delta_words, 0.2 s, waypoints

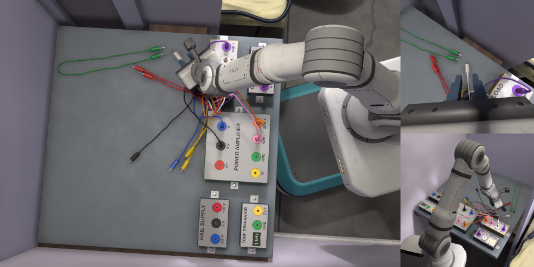R -45 1328 335, -35 83 44, 78 0 63, 21. Base. Camera 1427, -1 100 10, 100 1 0

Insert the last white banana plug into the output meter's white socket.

R left 20 down 20 away 20 tipaway 5 tipleft 4 B500500500
